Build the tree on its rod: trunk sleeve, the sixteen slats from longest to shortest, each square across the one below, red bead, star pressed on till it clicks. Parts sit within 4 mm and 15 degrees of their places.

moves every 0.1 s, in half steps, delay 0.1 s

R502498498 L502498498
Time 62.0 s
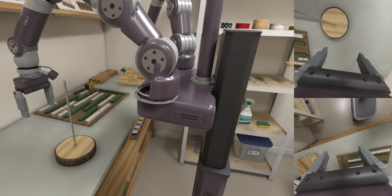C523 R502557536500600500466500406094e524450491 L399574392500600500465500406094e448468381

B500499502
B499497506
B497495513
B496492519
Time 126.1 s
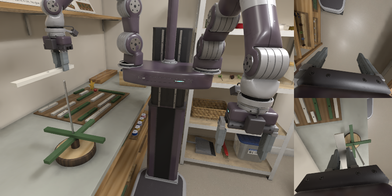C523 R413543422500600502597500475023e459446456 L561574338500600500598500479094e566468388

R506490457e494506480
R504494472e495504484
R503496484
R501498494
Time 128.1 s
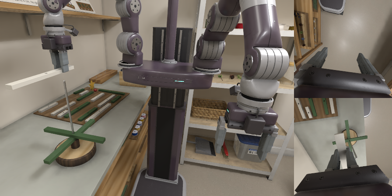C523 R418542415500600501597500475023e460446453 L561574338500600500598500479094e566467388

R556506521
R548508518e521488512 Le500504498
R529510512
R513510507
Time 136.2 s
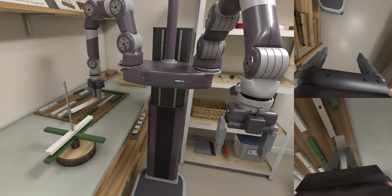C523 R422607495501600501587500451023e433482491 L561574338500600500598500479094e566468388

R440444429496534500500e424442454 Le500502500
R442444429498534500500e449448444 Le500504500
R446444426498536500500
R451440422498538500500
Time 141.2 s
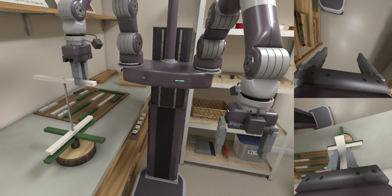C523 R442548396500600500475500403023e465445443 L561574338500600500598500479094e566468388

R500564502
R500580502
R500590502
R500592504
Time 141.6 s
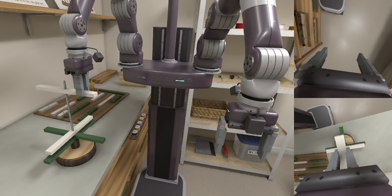C523 R442561396500600501475501403023e462449435 L561574338500600500598500479094e566468388

R500590504
R500592504
R500592502
R500588502e469564442 Le500504498
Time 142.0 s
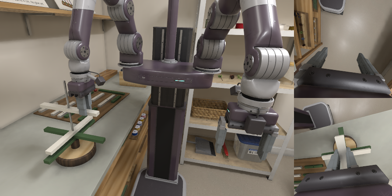C523 R442580396501600501475501403023e455460423 L561574338500600500598500479094e566468388

R500580502
R500568502
R500546502
R500524504500500500521
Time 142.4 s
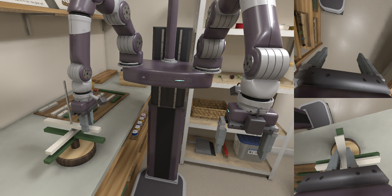C523 R442598396501600501475501403023e450473413 L561574338500600500598500479094e566468388

R500508502
hold
hold
R502496502
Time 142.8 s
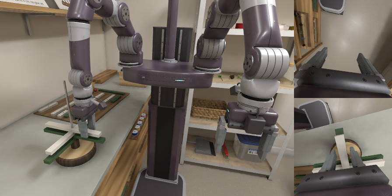C523 R442601396501600501475501403044e449476411 L561574338500600500598500479094e566468388

R508480499
R522462500
R550452516
R570456540500502500500
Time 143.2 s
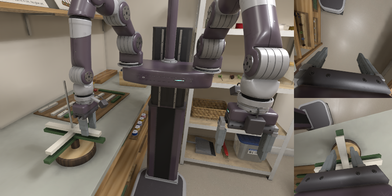C523 R444597396500600500475501403044e452472412 L561574338500600500598500479094e566468388

R548470568
R507488588500502498500
R462504592500504498500e461500556 Le500502496
R431516584e444516569 Le500500498
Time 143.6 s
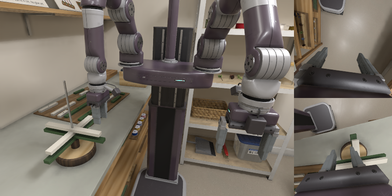C523 R453591408500600500474500403044e457465418 L562574338500600500598500479094e566468388

R415522582e434522568 Le500500498
R412522580500502500500e427524560 Le500498498
R414522578e424522551
R414524578500502502500e424526551 Le500500500
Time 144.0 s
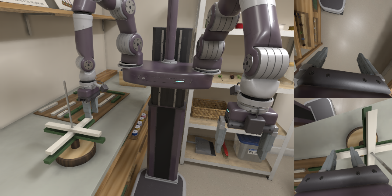C523 R437594424501600500473500404044e445468434 L561573338500600500598500479094e566468388

R415526582502502502500e426528552
R421526585502502502500
R430528594502504502500
R438526600
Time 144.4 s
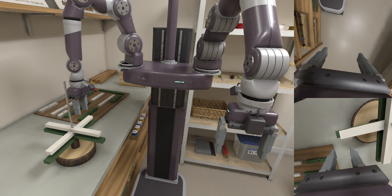C523 R419599439502600499472500404044e431474446 L561574338500600500598500479094e566468388

R453524608
R469522611500502502500
R486522616
R498522619502502502500
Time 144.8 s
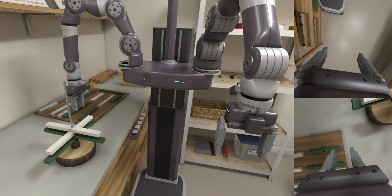C523 R409605459502600499470499405044e423479462 L561574338500600500598500479094e566468388

R510522618
R518522617502502502500
R522520617
R522520617502502500500
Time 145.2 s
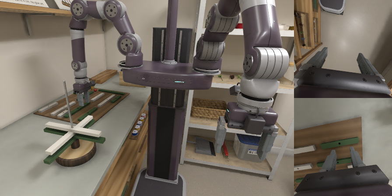C523 R409609482501600498469499405044e422483481 L561574338500600500598500479094e566468388

R524520616
R524520616502502500500
R522518613
R521518605504502500500
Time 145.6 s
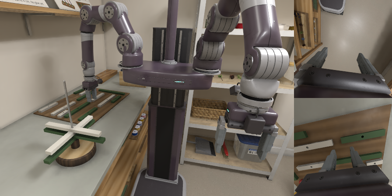C523 R413613506501600498468498405044e426488499 L561574338500600500598500479094e566468388

R518516591504502500500
R515512577
R511508561502502500500
R510508547
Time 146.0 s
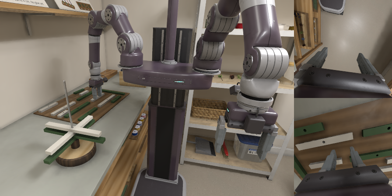C523 R416617524501600498467499406044e431492512 L561573338500600500598500479094e566468388

R507504532
R506502518
hold
hold
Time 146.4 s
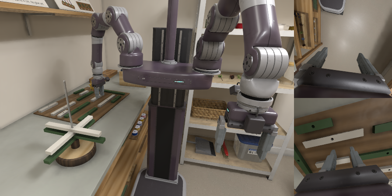C523 R417618531501600499466499406044e433494516 L561573338500600500598500479094e566468388

hold
hold
hold
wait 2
B497501500
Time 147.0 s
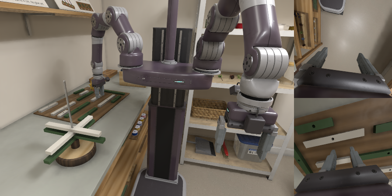C523 R417618531501600499466499406044e433495516 L561573338500600500598500479094e566468388

B488506500
B474512500
R506498505 B461517500
B451522501
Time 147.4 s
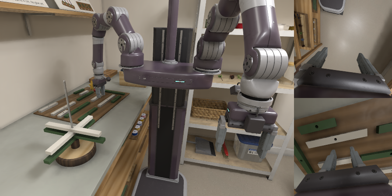C523 R420618535501600500466500406044e436495520 L563574341501600500598499479094e569468393

B445525501
B444525500
B446524500
B453521500
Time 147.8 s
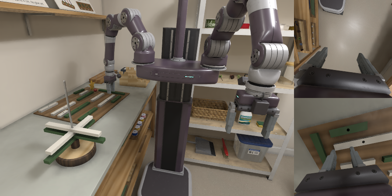C523 R435618555501600499466499406044e450495540 L579573363500600499598500479094e583468412

B461518500
B474512500
B488506500
hold
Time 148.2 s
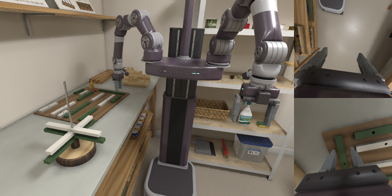C523 R446618570501600499466499406044e461495554 L590573377500600499598500479094e594468426

hold
hold
hold
hold
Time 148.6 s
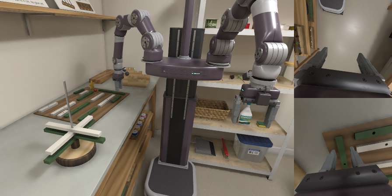C523 R445618569501600499466500406044e461495554 L590574376500600500598500479094e595468427

hold
hold
hold
hold
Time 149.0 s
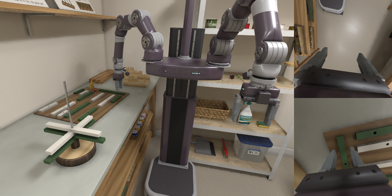C523 R446618570501600499466499406044e461495554 L590573377500600499598500479094e595468427

hold
hold
hold
hold
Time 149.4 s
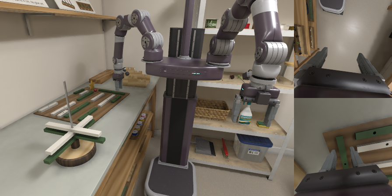C523 R446618570501600499466499406044e461495554 L590573377500600500598500479094e595468427

hold
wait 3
R502514502
R502528504
R502540504
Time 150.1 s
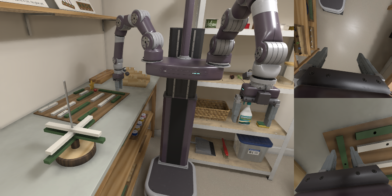C523 R446619570501600499466499406044e461496555 L590573377500600500598500479094e595468427

R502540504
R502532502
R502516500
R500506500
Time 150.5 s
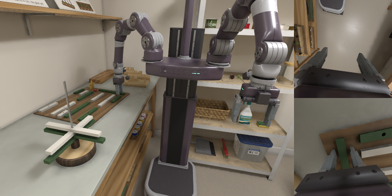C523 R446627570501600499466499406044e460503557 L590573377500600500598500479094e595468427

hold
R502498500
R502498500500500500460
R502498500500500500460
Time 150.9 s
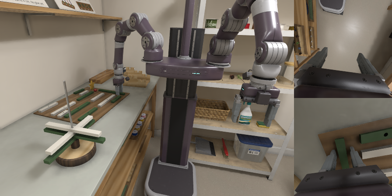C523 R446628570501600499466499406044e460504557 L590573377500600500598500479094e595468427

R502498500500500500474
hold
R502494500
R502478500
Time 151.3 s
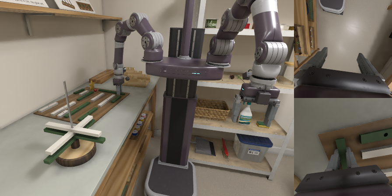C523 R446628570501600499466499406023e460504557 L590573377500600499598500479094e595468427

R502456496
R500432478500490500500
R502418452500480500500
R502420426500470500500
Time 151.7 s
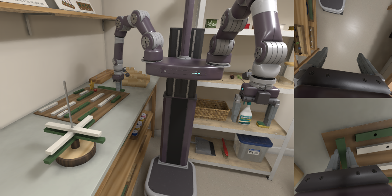C523 R446618568501600500470500404023e461496554 L590573377500600499598500479094e595468427

R500430410500464500500
R500436402498460498500
R499438400498460498500
R500438402498460500500
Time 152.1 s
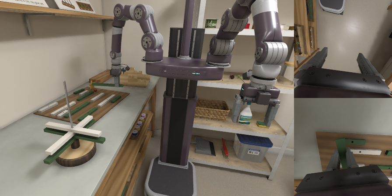C523 R446603549501600501495501400023e461480540 L590574377500600499598500479094e595468427

R502438402498460500500
R501438400498460498500
R501438400496460498500
R501436400496460500500
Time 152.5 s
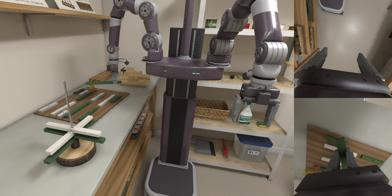C523 R446591529501600502524501403023e464468524 L590574377500600499598500479094e595468427

R501436400496460500500
R502438402498460498500
R500438404498460498500
R500436402496460498500
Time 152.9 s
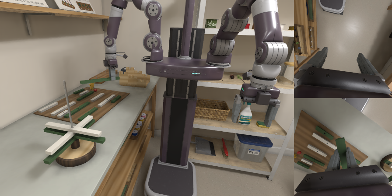C523 R446578509501600502550501414023e473458509 L590574377500600500598500479094e595468427

R502436402496460498500
R502436402496460498500
R502438403496460498500e530474471 Le500500502
R500436402496460498500
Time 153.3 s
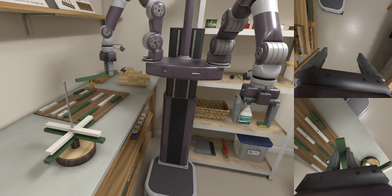C523 R446565488501600502573501431023e483451501 L590574377500600500598500479094e595468427

R500438404498460498500
R500438402498462500500
R501440400498462498500
R502448403498466498500
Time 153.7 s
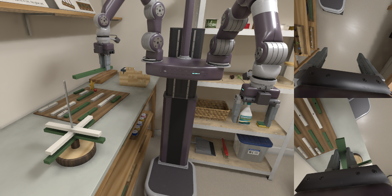C523 R446552468500600502589501454023e488447496 L590574377500600500598500479094e595468427

R502454407498470498500
R501464418496478500500
R500474430496484500500
R501482444498490500500
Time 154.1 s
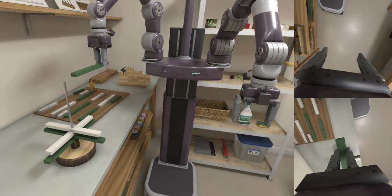C523 R446544450500600502596500471023e488447490 L590574377500600500598500479094e595468427

R500488456498494500500
R501496470498496500500
R501498484
R501498494
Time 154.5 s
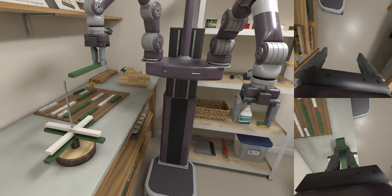C523 R446542441500600501597500476023e486449485 L590574377500600500598500479094e595468427

hold
hold
R500498502
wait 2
R500498504
hold
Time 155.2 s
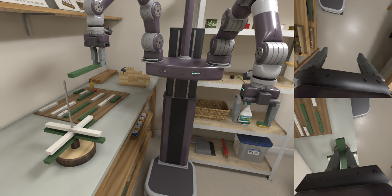C523 R446542441500600501597500476023e486449485 L590574377500600500598500479094e595468427

hold
hold
B503499500
B512496500
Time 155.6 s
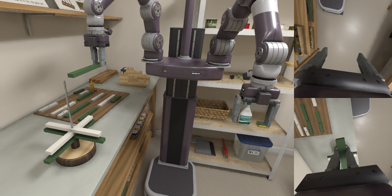C523 R446542441500600501597500476023e486449485 L590574377500600500598500479094e595468427

B524491500
B536486500
B546481500
B554479500
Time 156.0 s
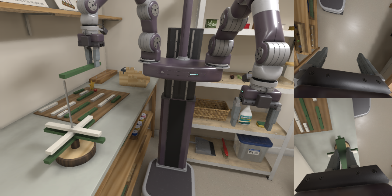C523 R441542432500600501597500476023e481449477 L584573368500600499598500479094e589468419

B559477500
B559477500
R502496504500500500500 B557478500
B551481500
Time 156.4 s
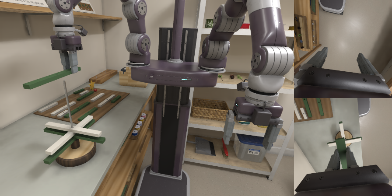C523 R425542409500600501597500476023e467449456 L569574345500600500598500479094e576468398

B541484500
B530488500
B518493500
hold
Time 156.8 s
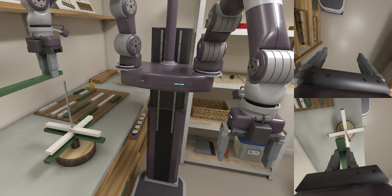C523 R415542395501600502597500476023e457449440 L560574331501600500598499479094e565467383

hold
hold
hold
hold
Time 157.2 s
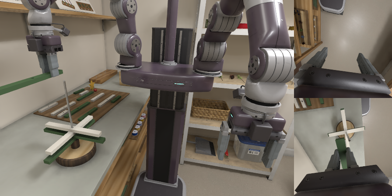C523 R416542396500600501597500476023e456449439 L560573331500600499598500479094e564468381

hold
hold
hold
hold
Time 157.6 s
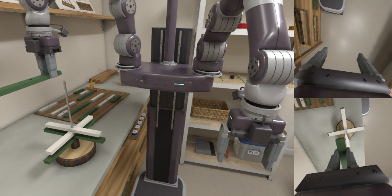C523 R415542395501600501597500476023e456449438 L560574330500600500598500479094e564468381

hold
hold
hold
hold
